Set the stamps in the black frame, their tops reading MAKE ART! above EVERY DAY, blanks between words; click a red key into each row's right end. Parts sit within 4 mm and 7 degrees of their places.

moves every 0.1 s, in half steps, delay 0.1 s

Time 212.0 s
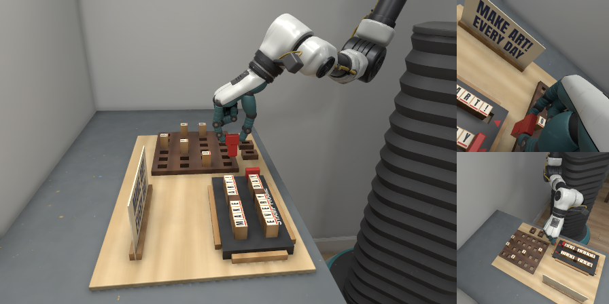C527 R502569399500600501401500488014t515527624i515567625m507545563r490542556l478542551e586537457

R493504460
R495510478
R499512487
R502510494
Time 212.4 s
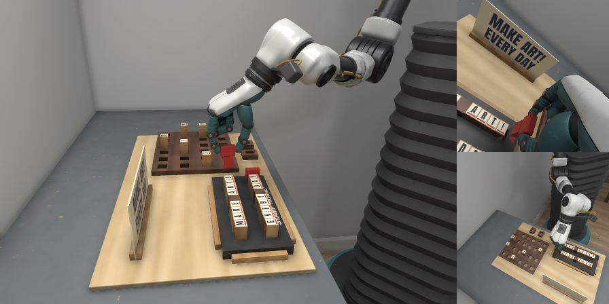C527 R500571391500600501401500488014t515527624i515567625m507545563r490542556l478542551e585535446

hold
hold
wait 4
R503494502
hold
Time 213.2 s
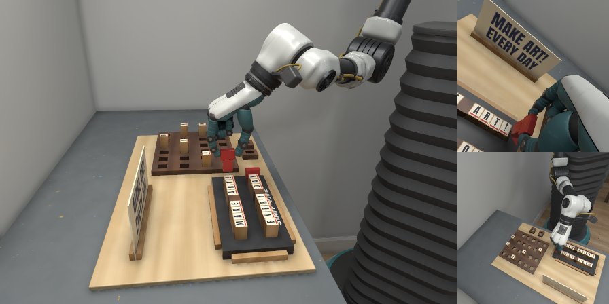C527 R500572390500600500401500488014t515527624i515567625m507545563r490542556l478542551e586535445

hold
hold
R503502502501500503500
R505506503499500504500
R506518502499500504500
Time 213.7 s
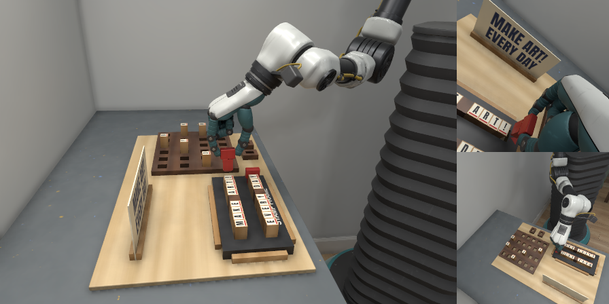C527 R500572391499600500401499488014t515527624i515567625m507545563r490542556l478542551e586535446

R504526501
R503532499
R501528498
R503526499
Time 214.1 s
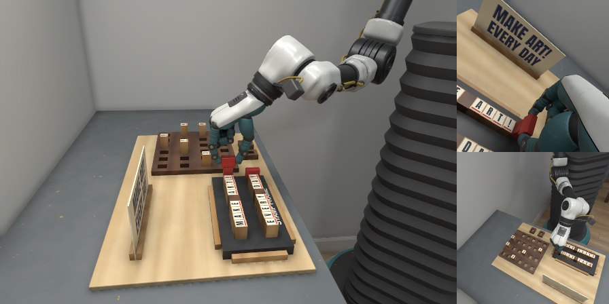C527 R501577391498600500401498488014t515527624i515567625m507545563r490542556l478542551e588535446

R503522499
R504516501t500509498i502489497r500501500
R503510499
hold
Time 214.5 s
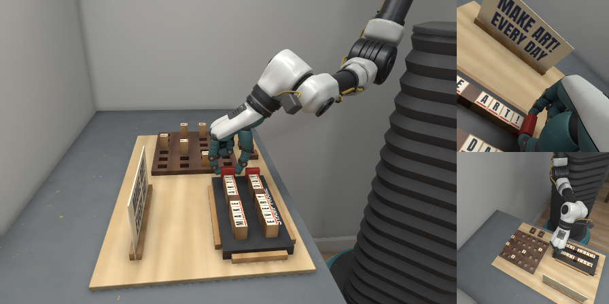C527 R501583391497600500401498488014t515527624i515567625m507545563r490542556l478542551e588536446

hold
hold
Rt500507498i500492498
Rt500502500i500497500
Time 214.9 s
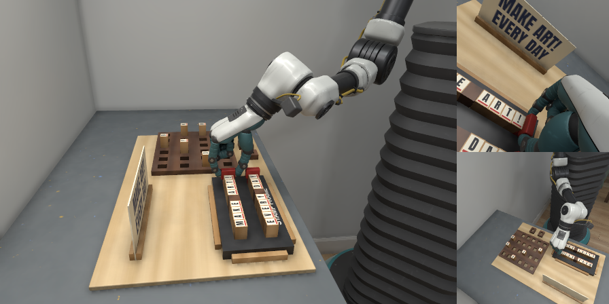C527 R501584391498600500401498488014t515526624i516567625m507545563r490543556l478542551e588536446

Rt500499500i500501500
Rt500497500i501503500
Rt500497500i500503500
Ri500502500
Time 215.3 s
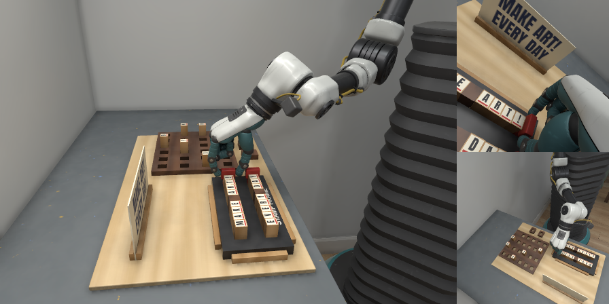C527 R501584391497600500401498488018t515524624i516569625m507545563r490543556l478542551e588536446

Ri500502500m500499504r500499502l500499501
Rt500499500m500500506r500499504l501498505
R502494501i499502500m500500506r500497505l500499504
R502486501t500499500m499500506r500498506l500499503
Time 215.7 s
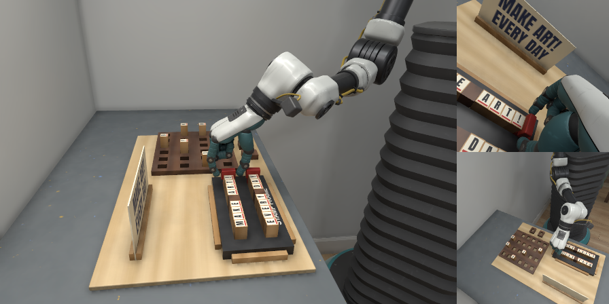C527 R501584391497600500401498488020t515522624i516571625m507544568r490542559l479540554e588536446

R503476499m499499505r500500504l500500502
R501470498499500497500m500500502r500501503
R499468497501500496500m500500502r500500502l500500502
R500478500501500496500r500500502
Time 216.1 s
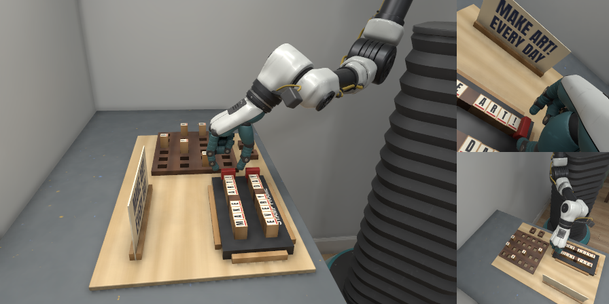C527 R501579391499600500401499488021t515522624i515573625m506544573r490541564l478540556e588535446

Rl500500502
Rr500500501
Rl501499502
Rt500505500i500494500
Rt500511500i500488500
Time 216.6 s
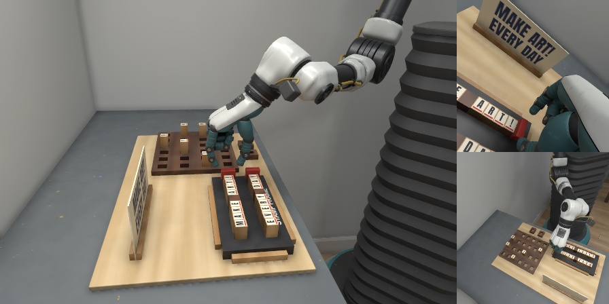C527 R501578391500600500401500488021t515522624i515572625m506543574r490541566l479539559e586535446

Rt500511500i500488500
Rt500510500i501489500
Rt501503500i501494500
Rt500503500
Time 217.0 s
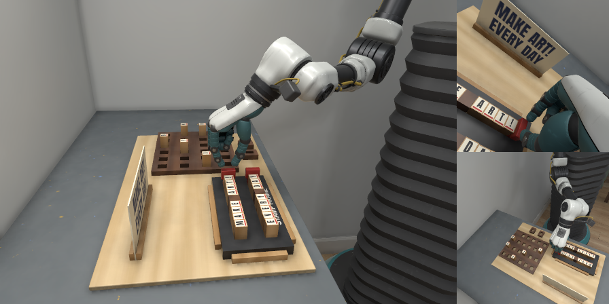C527 R501578391500600500401500488002t515534624i516559626m506544574r490540566l479539560e586535446

Rt500499500i500498500
Rt501504499i501494498m500500499r500500499l500501499
Rt500503500i500499500m500500501r499500500l500501500
R503500499t500503499i500497499m500500499
R503504499t500506498i501495498m500500498r500500498l500500498
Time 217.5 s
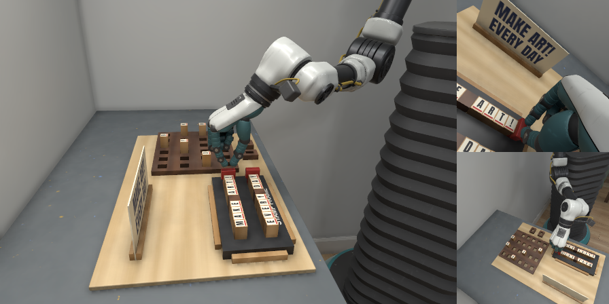C527 R501578391500600500401500488000t515537624i517553625m506544574r490540566l479539559e586535446

R503506502t500500501i500502500m500500501r501500500l500499500
R501504506m500500501r500500501
R500502507t500498501
R502506508
